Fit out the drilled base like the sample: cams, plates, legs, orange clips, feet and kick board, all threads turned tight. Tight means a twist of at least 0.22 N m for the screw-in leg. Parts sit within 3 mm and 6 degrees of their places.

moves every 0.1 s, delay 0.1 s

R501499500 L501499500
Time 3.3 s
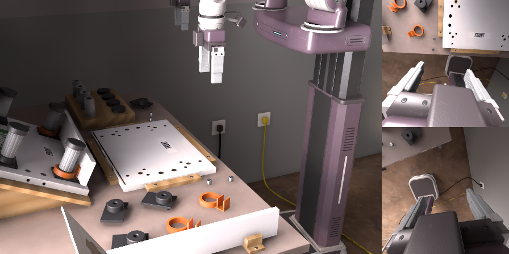C523 R488596727499600500472500596094e528484713 L512594550500600500472500596094e553487577

B503501501
B511502503
B522505507
B533508510
B543510513
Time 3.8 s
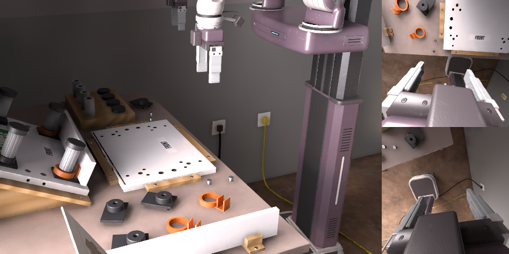C523 R480596721499600500471500596094e520484707 L508593546500600499471501596094e547487572

B551512515
B557513517
B560514518
B561515518
B560515518
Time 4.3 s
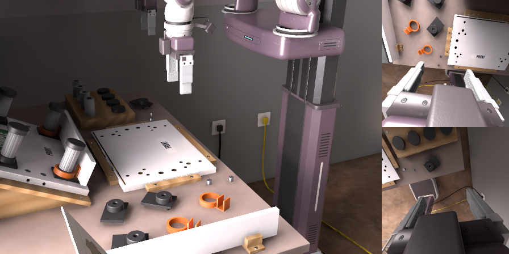C523 R449596698499600500465500594094e491484687 L487594524501600500465500594094e526487554

B557514517
B552512516
B546510514
B537508511
B526506508
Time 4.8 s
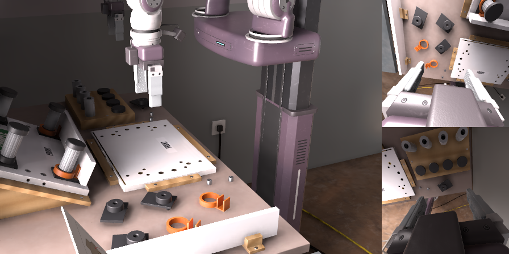C523 R424596676500600500460500592094e467483668 L471594505501600500460500592094e509487537

B514503504
hold
hold
hold
hold
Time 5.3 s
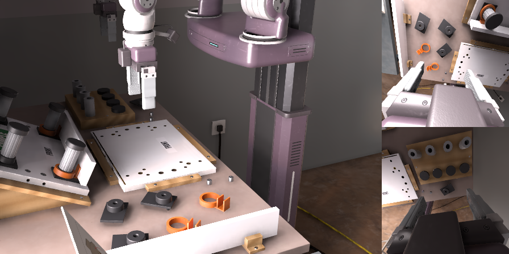C523 R422596674499600500459500591094e464483665 L470593503500600500459500591094e507487534

hold
hold
hold
hold
R505500495500498500470 L507500505500502500470
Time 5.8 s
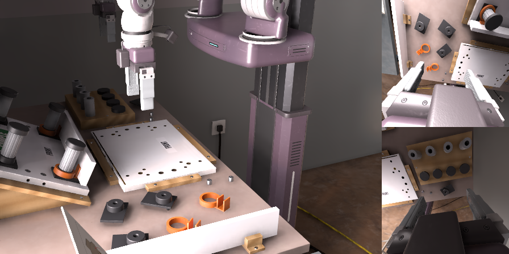C523 R421596673499600500459500591094e463484665 L470594502501600500459500591094e507487534

R508504487500496500500 L512504509500504500500
R513516476500494500500 L519516514500506500500
R518527469500493500500 L526527519500507500500
R521532464500492500500 L530534522500508500500
R521533464499492500500 L530535522500508500500
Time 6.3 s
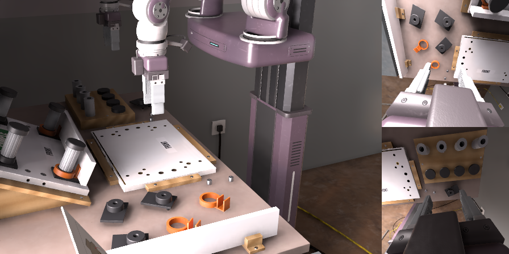C523 R428606661500600501450499587064e460487659 L480604510501600500469500595064e508488535

R522534464499491500500 L527538521500508500500
R521534465499491500500 L524541519500509500500
R518537468499491500500 L519544515500509500500
R516541472500492500500 L516546512500509501500
R512544480500492500500 L511545508500508501500
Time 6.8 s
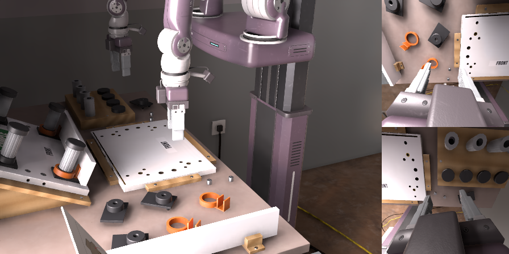C523 R437625644500600500437500578064e451500646 L491626519500600500485500599064e501501529

R508542487499492500500e476538483 L507541505500507500500e491522492
R505532494499494501500e480530490 L504530504500505500500e491529492
R503521498 L502518503500503500500
R501510501 L501508501
R501503501500499500500
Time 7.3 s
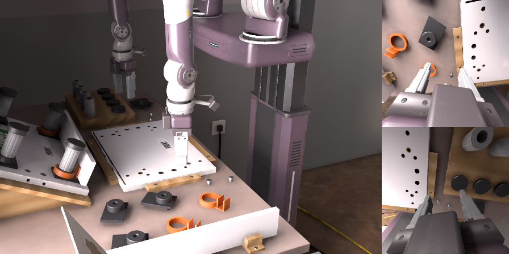C523 R439640640500600500431500572064e444514641 L492641520500600500493500600064e497514525

hold
hold
hold
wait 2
R501498501 L501498501
hold
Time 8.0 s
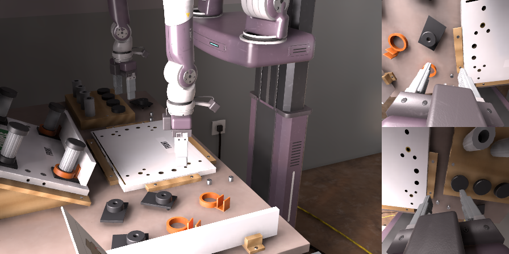C523 R439640640500600500430500572064e444513641 L492640520500600500493500600064e497514525

hold
hold
R508502506500499500470 L508499503500498501470
R516505512 L517500508500495501500
R527515520500498500500 L529508514499492500500
R534524526500497500500 L539517520499491500500
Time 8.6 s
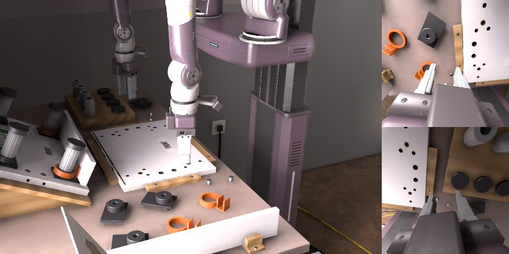C523 R443642643500600500430500571034e443516645 L497641522499600500488500599034e499515523

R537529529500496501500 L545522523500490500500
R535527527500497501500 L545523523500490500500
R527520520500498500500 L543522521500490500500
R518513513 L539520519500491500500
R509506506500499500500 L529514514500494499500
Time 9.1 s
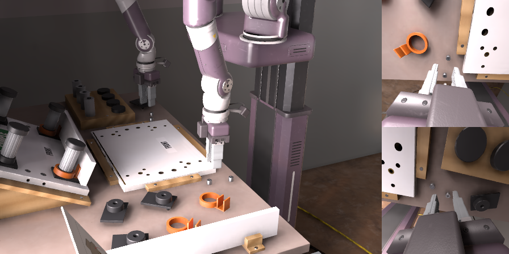C523 R459655656500600499426501567034e440532658 L519652533499600500471500596034e506531515

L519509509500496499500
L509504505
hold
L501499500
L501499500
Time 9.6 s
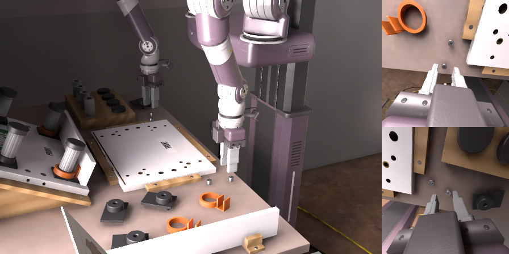C523 R460656657500600500426500567034e440532658 L525656537500600500466500594034e509535514

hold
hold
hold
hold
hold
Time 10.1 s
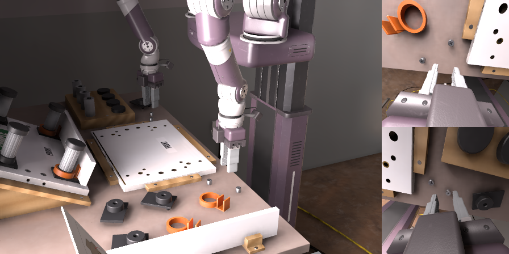C523 R460656657500600500426500567034e440532658 L525656537500600500466500594034e509535514

R501505503 L504501492
R501511506 L508504483
R501516506 L512507470
R501517505 L516509462
R501514503 L516511462
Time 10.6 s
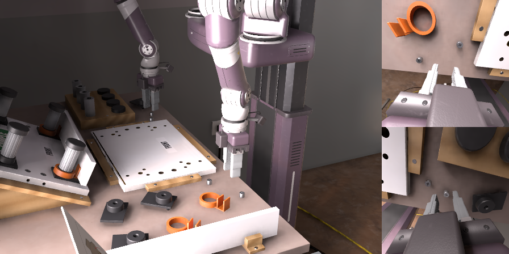C523 R460661659500600499426501567034e440539661 L529658528500600500466500594034e522535505

R500510501 L513512469
L507512482
R500501501 L503510494
L501506500
hold
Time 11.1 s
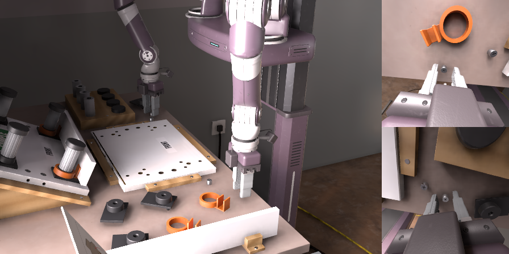C523 R460665659500600500426500567034e440541662 L533664517500600501466499594034e529540501

hold
R501499500500500500466
hold
hold
R501500501
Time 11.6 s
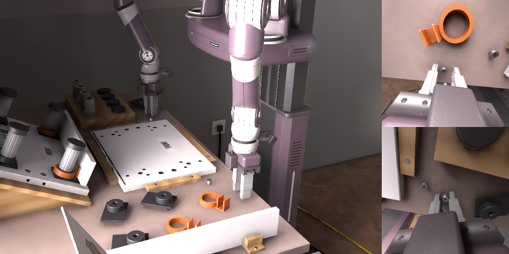C523 R460665659500600500426500567013e440541661 L533665517500600500466500594034e529540501

L500499501500500500466
hold
hold
hold
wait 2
R500490496500498500500 L497490503499504500500
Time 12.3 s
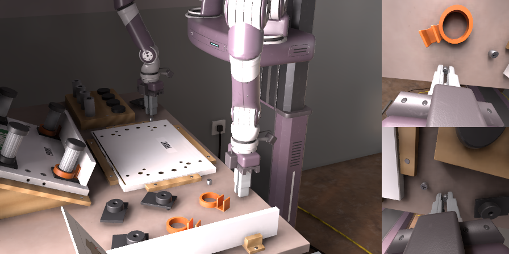C523 R460665659500600500426500567013e440541662 L533664517500600500466500594013e528540501

R498481489500495500500 L491481507499509500500
R494480473500492500500 L475481516500513500500
R491486457500491500500 L460487524501516501500
R489490447500490500500 L452492528501518501500
R488492445499490500500 L450494530501518501500
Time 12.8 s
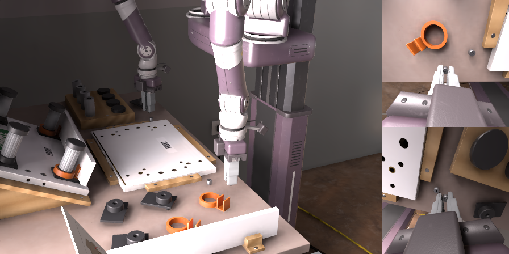C523 R458658645500600501418499558013e442532638 L521657524500600499486501599013e508532513

R489493447499490500500 L451494531500518501500
R490493452499491500500 L452493531500517501500
R493494463499494500500 L453493530501517501500
R495496476499496500500 L456494528501515501500
R497498489 L466496521501512501500
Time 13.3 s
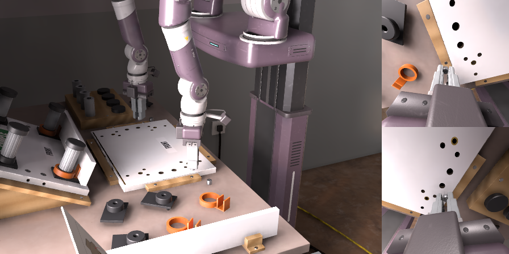C523 R453654621500600501411499545013e449527618 L496654539500600499517501599013e486528538

L477497513501508501500
L490499506
L497499502
hold
hold
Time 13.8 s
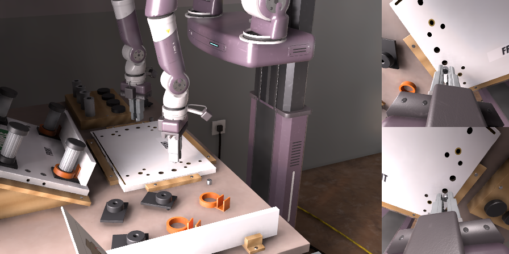C523 R452654619500600500410500544013e449527618 L488654544500600500526500597013e483527543

R501506499 L499506500
R501512499 L498512500
R501514499 L499514499
R500511499 L500511499
R501508500 L501508500
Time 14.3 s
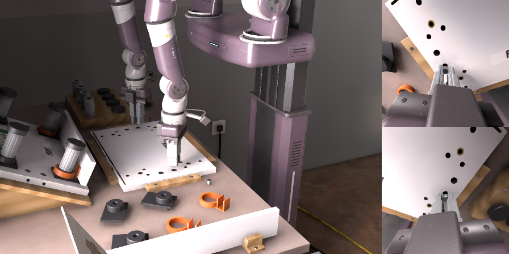C523 R452659619500600500410500544013e449533617 L487658544500600500526500597013e482532542

R501506500 L501506501
R501505501 L501505501
R501505500 L500505500
R500503500
hold
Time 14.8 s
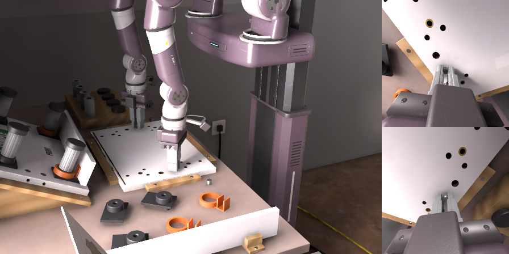C523 R452662619500600500410500544013e449535617 L487662544500600500526500597013e482535542

hold
R501500500500500500511 L501499501500500500512
hold
hold
hold
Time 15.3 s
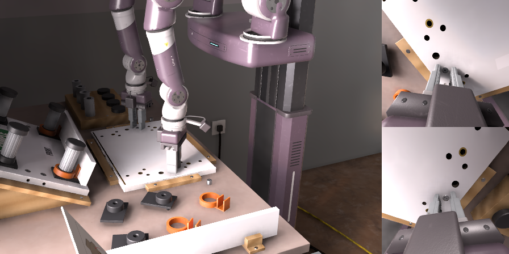C523 R452662618500600500410500544024e449535617 L487662544500600500526500597025e482535542

R501498502500501500510 L501498500500500500509
R502490505500506500500 L504491499
R505483512500513500500 L510483497500499500500
R511484528500520500500 L525484491499497500500
R517491544500525500500 L540491485499496500500
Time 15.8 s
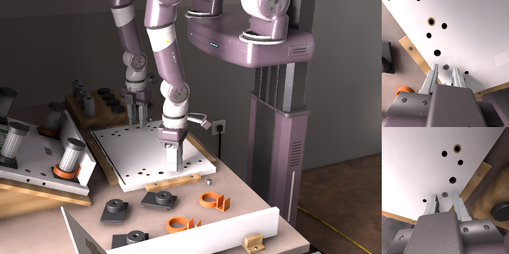C523 R453658622500600500417500555034e448531621 L489657543500600500525500597034e485530539

R519495551500526500500 L546496483500497500500
R518497548500524500500 L543498484500497500500
R514499536500519500500 L533499487
R509499524501512500500 L521499492
R504499512501506500500 L511500496
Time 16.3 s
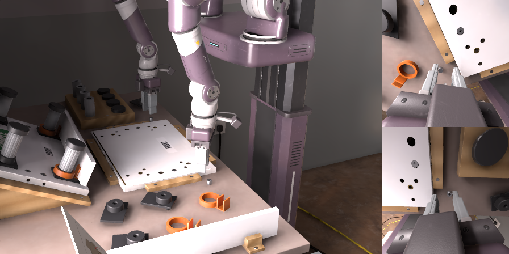C523 R461656644500600499445501583034e442532642 L509656535499600500520500598034e497531523

L504500499
hold
hold
R501504500500491501500 L502504499500501500500
R500509500500483501500 L503510497500503500500
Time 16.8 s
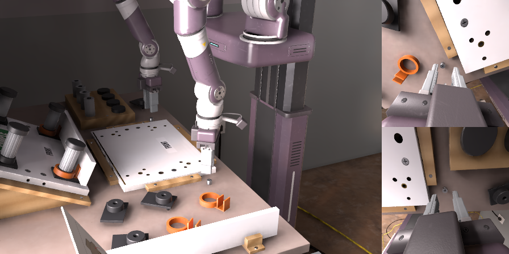C523 R462656646500600500447500585034e442533643 L511656534500600500520500598034e498532522

R500514499500477500500 L503516496500505500500
R500517499500476500500 L503518496500505500500
R500516500500484500500 L502515498
R500512500500493500500 L501509499
R501506501 L501503500
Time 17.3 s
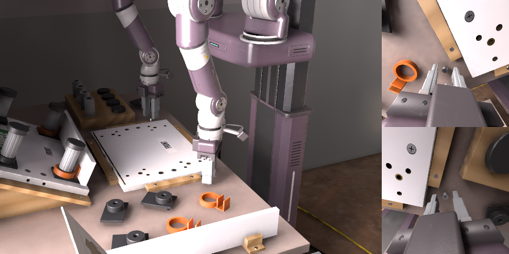C523 R461664646500600500422500562034e441541642 L512664533500600500526500596034e499540520

R501501501500500500466 L501500501500500500467
hold
hold
L501500500
hold
hold
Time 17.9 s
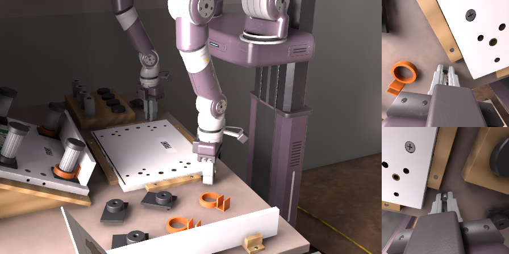C523 R461665646500600500421500562013e441541642 L512665533500600500526500596013e499540520

R500489498 L499489501499491500500
R497478494 L494478502500481500500
R489472482 L479472505500469500500
R482474468500500500500 L463473508500460500500
R475480457e508481477 L452480511500457500500e470475533
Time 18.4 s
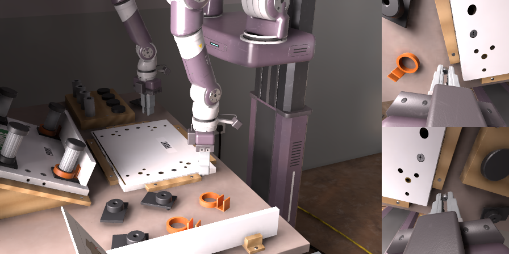C523 R457655638500600501421500562013e444530634 L504655534500600499486501599013e493529528

R472488453 L446487512501458501500
R472493453 L447493512501461501500
R476496457500499500500 L452496511501464501500
R484502471 L468502507500472501500
R492508486 L484508504500480501500
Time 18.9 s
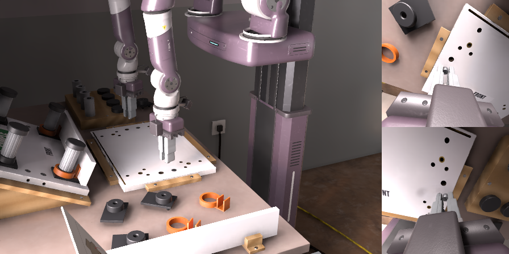C523 R444652616501600500421500561013e449525619 L479652540501600500428501569013e482525542

R498508496 L495508502500489501500
R500503499
hold
L501499500
R501500501 L501500500
R500505501 L500505500
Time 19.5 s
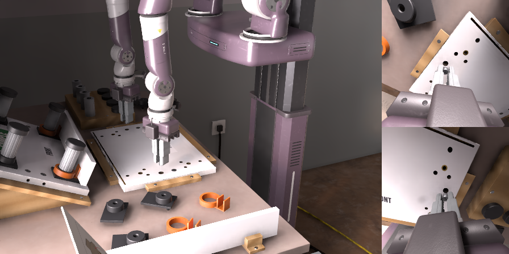C523 R444654615500600500421500561013e448527619 L478654540500600500422500562013e482527542

R499511500 L500511499
R499513500 L500513499
R499511500500500501500 L500511499
R500508500 L500508500
R501506500 L501506501
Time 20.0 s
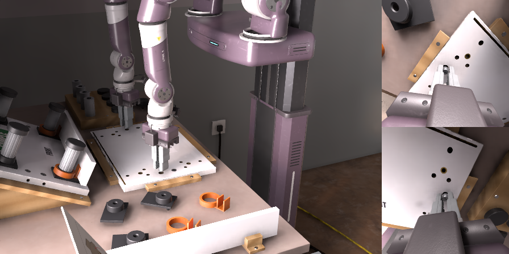C523 R443660615500600500421500561013e447533618 L478659539500600500422500562013e481533542

R501504501 L501505501
R501505501 L501504500
R501506501 L500503500
hold
hold
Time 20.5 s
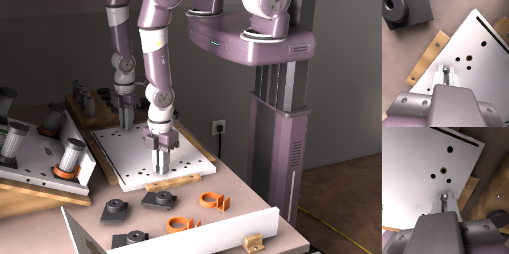C523 R443661615500600500421500561013e447534618 L478662540500600500422500562013e481535542

hold
R499499499
R499495499
R498495498
R499498498
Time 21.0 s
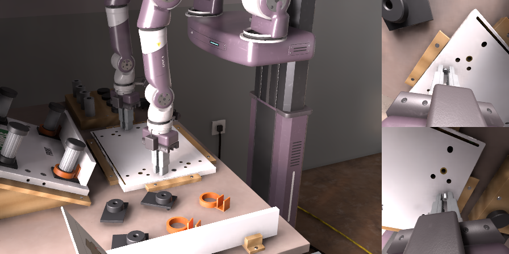C523 R443660615500600500421500561013e447533618 L478662540500600500422500562013e481535542

R500503498
R501506499
R501505500
hold
hold
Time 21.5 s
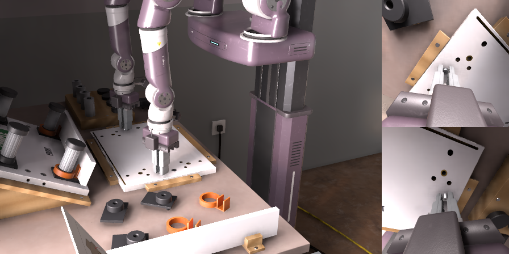C523 R442660614499600500421499561013e447534617 L478662540500600500422500562013e481535542

R501499501 L500499500500500500511
R502493500 L500497500500499500540
R501491495 L500489496500490500538
R501493491 L501481488500480500500
R500499492 L499483471500469500500
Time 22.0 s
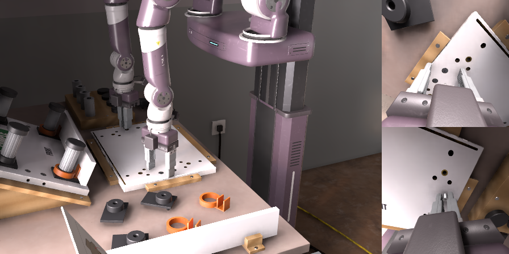C523 R442658613500600500421500561013e448531616 L477659538500600500416500555062e482531540

R500504497e499503498 L496489453500462500500e519494469
R500504499e497505498 L495494443500459500500
R501501500500500500513 L496496442500459500500
L496495442499459500500
L496496442499460500500
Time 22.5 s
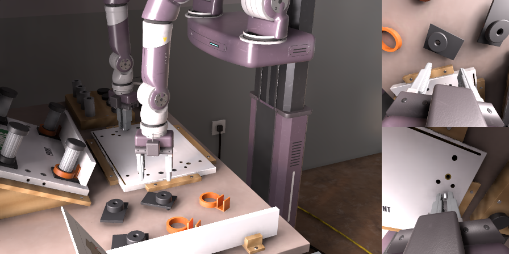C523 R442659611500600500421500561026e448533615 L475655513500600501401500489062e490530523

L495495442499460500500
L495496443500460500500
L495496443500460500500
L495496443499460500500
L495496444499461500500
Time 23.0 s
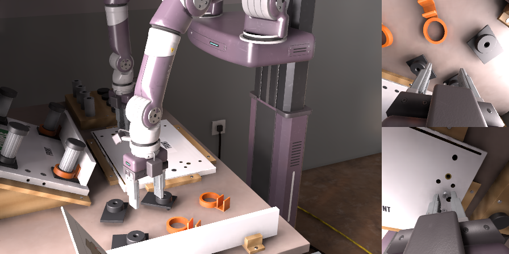C523 R442659611500600500421500561026e448533615 L472652482500600501433501425062e498538510

L495496449499464500500
L497496462499473500500
L498497476499483500500
L499498489499492500500
L500499498499497500500
